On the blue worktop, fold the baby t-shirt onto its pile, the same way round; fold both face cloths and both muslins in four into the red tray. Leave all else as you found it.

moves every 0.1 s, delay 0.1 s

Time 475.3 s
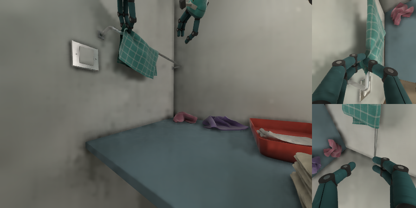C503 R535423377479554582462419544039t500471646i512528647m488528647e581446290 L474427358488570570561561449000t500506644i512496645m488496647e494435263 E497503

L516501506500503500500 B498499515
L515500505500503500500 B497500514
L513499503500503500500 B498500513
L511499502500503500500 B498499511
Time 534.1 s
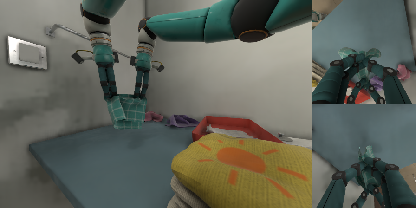C503 R483493347481598508531514406000t500494646i512509645m488507648e549458297 L463494337510598518467486593000t500505644i512494643m488499646e498448265 E497503

L500495503501501501500
hold
hold
hold
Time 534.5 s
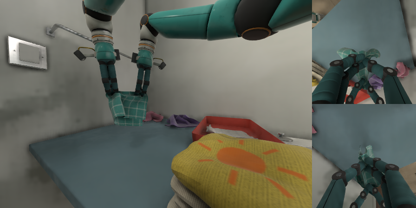C503 R484492348481598509530515406000t500494646i512509645m488507648e550457297 L463493338509598519468485594000t500505644i512494643m488499646e498448265 E497503

hold
hold
hold
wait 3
R505496500500503500500 L501496501500503500500
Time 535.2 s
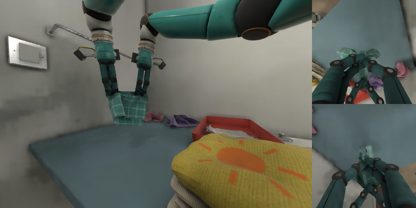C503 R484492348481598509530515406000t500494646i512509645m488507648e550457297 L463493338510598519468485594000t500505644i512494643m488499646e498448265 E497503

R509491498500507500500 L504492503499506500500
R513487497500510500500 L507488504499509500500
R516486496499513499500 L509486506499512500500e493489503
R517488495499514499500 L511487507499514500500e492490504
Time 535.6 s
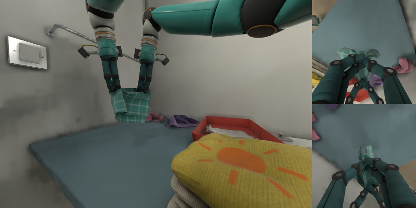C503 R488487346483598511517514402000t500494646i512509645m488507648e554455296 L466489340512598516481486597000t500504644i512494643m488499646e495445266 E497503

R516490494499514500500 L511490507499514500500e492493505
R516493495499514500500 L511493507499514500500e492495506
R515493495498513500500 L511494508499513500500e492496506
R513495496498511500500 L509496507499511500500e493498506
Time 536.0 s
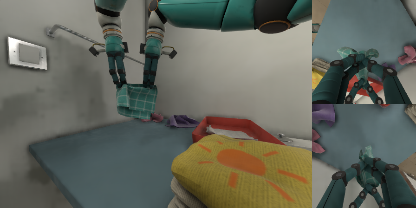C503 R494484344485598513498513401000t500494646i512509645m488507648e560454296 L472485343515598512501487599000t500504644i512495643m488499646e492443268 E497503

R509498497499508500500 L507498504499508500500e495498504
R506499498 L503499502500504500500
R503500499500502499500
hold
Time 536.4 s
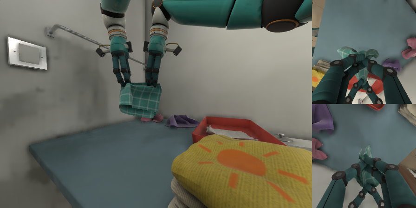C503 R496483343486598513491512401000t500494646i512509645m488507648e563454296 L474485343516598510508488599000t500504644i512495643m488499646e491442269 E497503

hold
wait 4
B500500498
B500500489
B499499475
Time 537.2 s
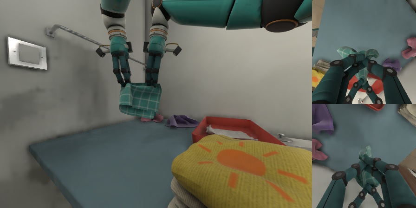C503 R496484343486598513490512401000t500494646i512509645m488507648e562454296 L474485343516598511508488599000t500504644i512495643m488499646e491442269 E497503

B499499460
B499499448
R502499500 B498498438
B498497432
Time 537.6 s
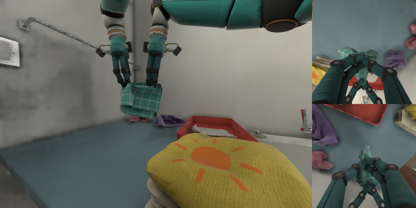C503 R496483343486598513490512401000t500494646i512509645m488507648e562454296 L474485343516598511508488599000t500504643i512495643m488499647e491442269 E497503

B498498428
B498498428
B498498430
Lm500524486 B499498437
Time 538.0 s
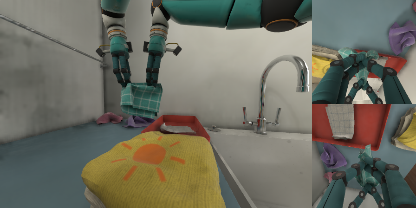C503 R496483343486598513490512401000t500494646i512509645m488507648e562454296 L474485343516598510508488599000t500504643i512495643m488499647e491442269 E497503

B499498446
B499498457
B499499470
B499500485
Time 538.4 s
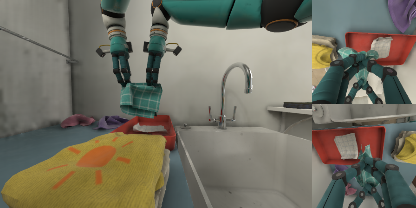C503 R496483343486598513490512401000t500494646i512509645m488507648e562454296 L474485343516598510508488599000t500504643i512495643m488499647e491442269 E497503

hold
hold
hold
hold
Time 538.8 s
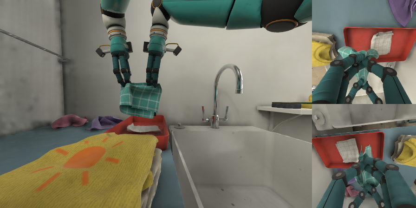C503 R496483343486598513490512401000t500494646i512509645m488507648e562454296 L474485343516598511508488599000t500504643i512495643m488499647e491442269 E497503

hold
hold
R500500500 L500500500
hold
hold
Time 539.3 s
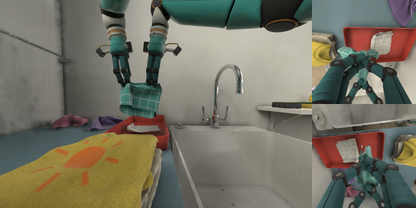C503 R496483343486598513490512401000t500494646i512509645m488507648e562454296 L474485343516598511508488599000t500504643i512495643m488499647e491442269 E497503

hold
hold
hold
hold
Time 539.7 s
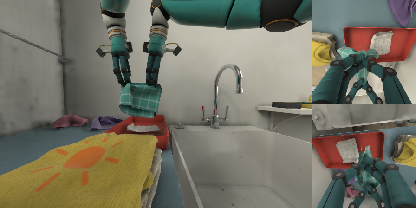C503 R496483343486598513490512401000t500494646i512509645m488507648e562454296 L474485343516598511508488599000t500504643i512495643m488499647e491442269 E497503

hold
hold
hold
R501502497 L499502497
R501505493499500500500 L500505494499500500500
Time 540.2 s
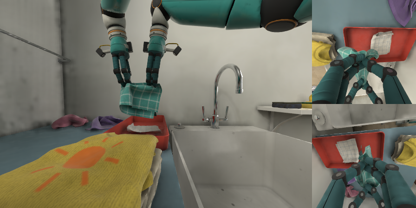C503 R496483343486598513490512401000t500494646i512509645m488507648e562454296 L474485343516598511508488599000t500504643i512495643m488499647e491442269 E497503

R502509490 L500508491
R502511488498500500500 L500511489498500500500
R502513487 L501512488498501500500
R502513488498500500500 L500513489498501500500
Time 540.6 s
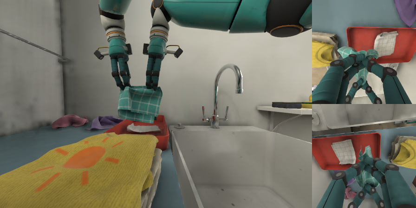C503 R497487338486598511490510401000t500494646i512509645m488507648e565456296 L474489339516598509508490599000t500504643i512495643m488499647e494444267 E497503

R502514490498500500500 L500514490
R502515492498500500500 L499515492498500501500
R501516492498500500500 L499516493498500501500
R501517493 L499517493498500500500
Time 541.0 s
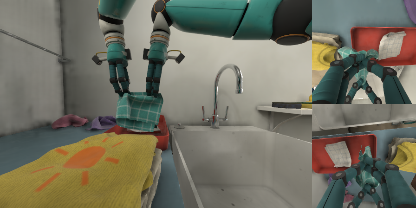C503 R497494333486599509490507401000t500494646i512509645m488507648e569461296 L474496335516599506509493599000t500504643i512495643m488499647e498448265 E497503

R501518494498500500500 L499518494
R501517495 L499517496498500501500e502505500
R501516499498500500500 L499516500
R501514504 L499514504499500500500
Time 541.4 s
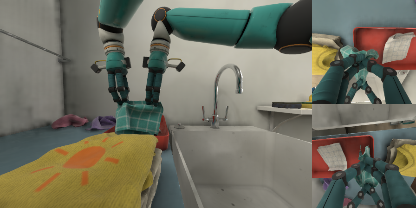C503 R497500332486599507490506401000t500494646i512509645m488507648e570465297 L474502333515599504509495599000t500504643i512495643m488499647e499450265 E497503

R501513511 L499513510
R501511515 L499511515
R502510517 L499509517
R502508517 L500507517
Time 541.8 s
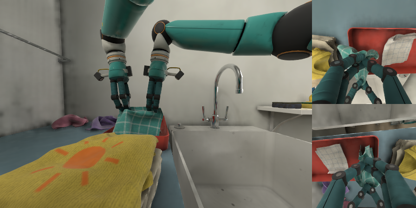C503 R497506337486599506490504401000t500494646i512510645m488507648e568468297 L475508338516599503509496600000t500504643i512495643m488499647e496453269 E497503

R501506517 L500506517
R501505517 L499505517
R501505517 L499505517
R502506517 L499506517
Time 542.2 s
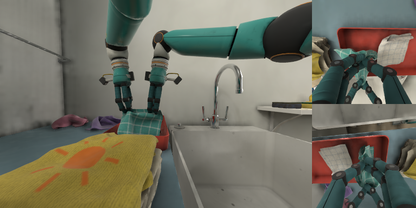C503 R497508343486599506490504401000t500494646i512509645m488507648e566468297 L475509345516599503509496600000t500504643i512495643m488499647e492454272 E497503

R502507517501500500500 L499507517501500500500
R502507517 L499508517
R502508516502500500500 L499508516501500501500e487502509
R501509516 L499509516502500501500
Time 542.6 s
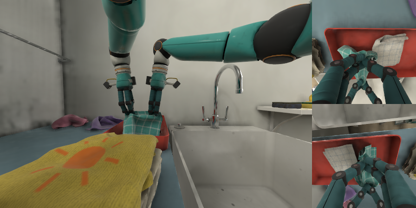C503 R498511351485599507491506401000t500494646i512509645m488507648e561469298 L475513352515599504509495599000t500504643i512495643m488499647e485457278 E497503

R502510515501501499500 L499509515
R502510515501501499500 L499510515
R501510515502500500500 L498510515502499499500
R502511515502500500500 L498512514
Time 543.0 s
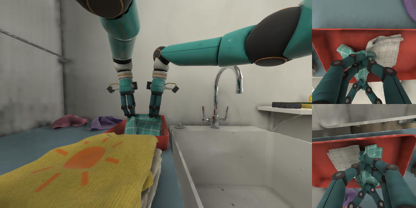C503 R498516357486599508490507401000t500494646i512509645m488507648e556471298 L476517359516599506509493599000t500504643i512495643m488499647e480459282 E497503

R502512514502500499500 L499512513502500500500
R502513512502500499500 L499513512502500501500
R502514511503501500500 L498514511502500500500
R502515510 L499515510502500500500
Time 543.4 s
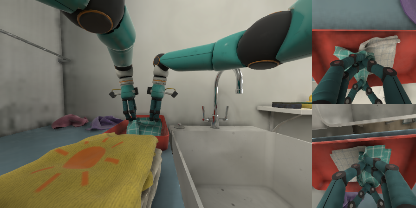C503 R498520362486598511490509401000t500494646i512509645m488507648e553472298 L476522363516598508509491599000t500504643i512495643m488499647e477462284 E497503

R502513507502500499500 L499512507502499500500
R502509505 L498509505502499500500
R501505502 L498505502
hold
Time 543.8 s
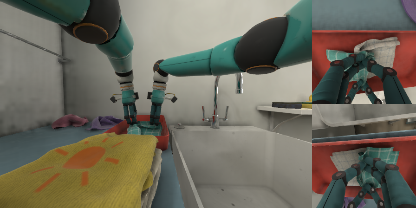C503 R498525365486598513490512401000t500494646i512509645m488507648e552474298 L476526366516598510508488599000t500504643i512495643m488499647e474465286 E497503

hold
hold
R502502503501501500500t500526483i500484492m500476487 L499502502501500500500t500480487i500510495m500520488
R502502504503501500500t500507493i500498497m500494494 L499502504502500500500t500498496i500496500m500501496
R502502505t500483499i500515501m500516498 L499503505503500500500t500520501i500480503m500480499
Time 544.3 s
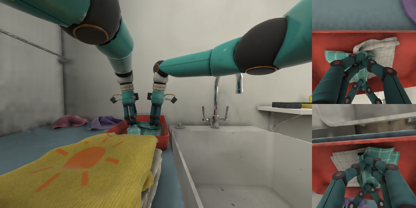C503 R498526365486598514490513401000t500494646i512510645m488507648e552475298 L476527366516598512508487599000t500504643i512495643m488499647e474466286 E497503

R502502505503500500500t500475500i500521501m500521499 L499502505503500500500t500528502i500475504m500477500
R500501504503500500500t500472501i500522502m500526500 L499501504502499500500t500531503i500476503m500472500
R499501504503500500500t500484501i500512501m500515501e501497500 L501500504502499500500t500516502i500487502m500482501
R500499505503500499500t500495500e499496500 L501500505503500500500t500505500i500495500m500490500
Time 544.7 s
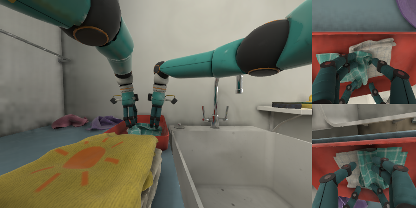C503 R499526367487597518489517402041t500470646i512529646m488528647e553475298 L475527369516597515508483598041t500531645i512471646m488475646e475466286 E497503

R501499506503500500500m500501500e500498501 L501499505503500500500t500499500m500497500
R500499505503500500500 L500499505503500500500
R500497505503500500500i500499500 L500497506504500499500
R500496506504500500500 L500496506504500499500
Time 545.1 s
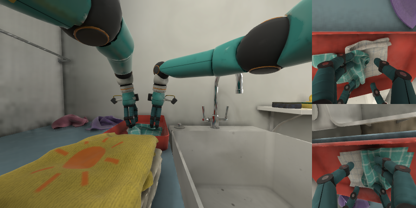C503 R499526370487597523489521403046t500468646i512531647m488531647e553474298 L476527371516597520508479597046t500532645i512469646m488469646e475467285 E497503

R500495506504501500500 L501494506504500500500
R500491506504501499500 L500491505504500500500
R500488504504500500500 L500488504504500500500
R499484502504500500500 L500485502504499499500
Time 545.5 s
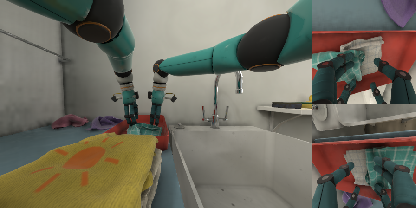C503 R499522372488595528489527404045t500468646i512530647m488531647e553473298 L476524373517595526507473596046t500532645i512469646m488469646e476466285 E497503

R500484501 L501483501503499499500e506489495
R500489500501500500500 L500489500e502490498
hold
hold
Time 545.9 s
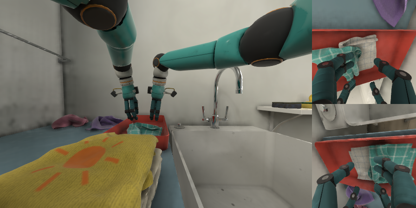C503 R499517373488594531489530405045t500468646i512530647m488531647e555470298 L476518374518594529506470595046t500532645i512469646m488469646e478461284 E497503

R500499500 L500499500
hold
R500499499 L500499500
R500495499 L500495499
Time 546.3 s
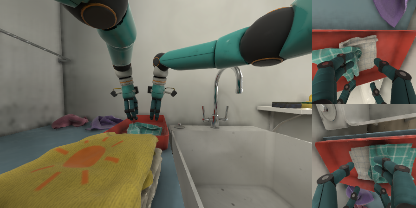C503 R499517373488594531489530405045t500468646i512530647m488531647e555470298 L476518374518594529506470595046t500532645i512469646m488469646e478461284 E497503

R500490497 L500490497
R500484493 L500483493
R500481491 L500480490499500500500
R500479489499500500500 L500479489
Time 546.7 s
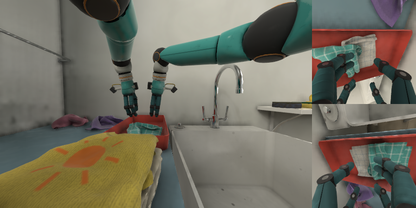C503 R499511371488594531489530405045t500468646i512530647m488531647e556468298 L476513372518594529506470595046t500532645i512469646m488469646e480459282 E497503

R499480488498500500500 L500481488498500501500
R499481486498500500500 L500481486
R500483485498500500500 L499482485498500500500
R500486487498500500500 L500485487
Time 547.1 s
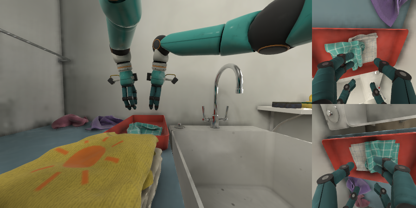C503 R499503365488595529489528405045t500468646i512530647m488531647e559464298 L476504366517595527507472596046t500532645i512469646m488469646e484454279 E497503

R499490490 L500490490498501500500
R500495495 L500496495
hold
hold
